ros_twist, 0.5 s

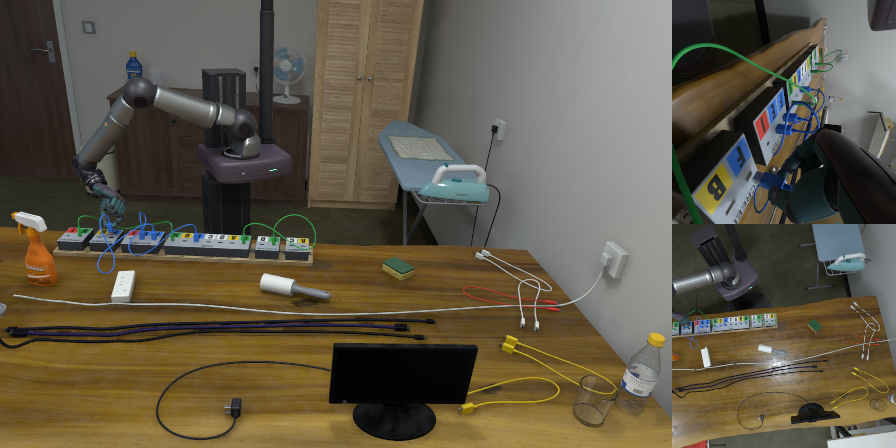R 68 -468 852, 63 -35 -69, 45 89 -4, 2, tips 18 36 124, 16 60 125, 7 45 62, -10 43 56, -22 42 51. Base. Camera 1744 -662 1647, -75 49 -43, 52 85 7

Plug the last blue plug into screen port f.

twist: {linear: {x: 0.001, y: -0.001, z: -0.020}, angular: {x: -0.01, y: 0.01, z: 0.00}}
gripper: {position: 0.000}
thumb: {thumb_x: -0.002, thumb_y: -0.001, thumb_z: 0.000}
index: {index_x: 0.000, index_y: 0.000, index_z: 0.000}
middle: {middle_x: 0.000, middle_y: 0.000, middle_z: 0.000}
ring: {ring_x: 0.000, ring_y: 0.000, ring_z: 0.000}
little: {little_x: 0.000, little_y: 0.000, little_z: 0.000}
cmd_vel: {linear: {x: 0.000, y: 0.000}, angular: {z: 0.000}}
